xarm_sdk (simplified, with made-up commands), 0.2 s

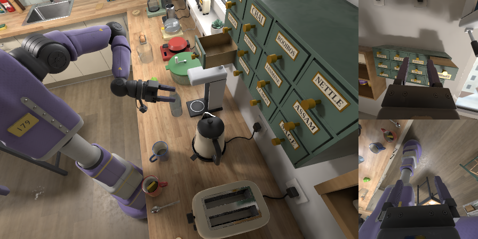R 265 -162 573, 0 0 -100, 0 -100 0, 68. L 324 331 412, 79 53 -32, -55 84 2, 38. Camera 609 22 886, -36 41 -84, 84 54 -10
right.set_servo_cartesian([264.6, -162.0, 572.9, 180.0, 0.1, 0.0])
right.set_gripper_position(850)
left.set_servo_cartesian([324.0, 330.9, 412.4, 175.7, 71.6, -150.7])
left.set_gripper_position(475)

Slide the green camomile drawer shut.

right.set_servo_cartesian([264.7, -162.0, 573.0, 180.0, 0.1, 0.0])
left.set_servo_cartesian([322.8, 376.9, 444.3, 178.2, 74.0, -140.7])
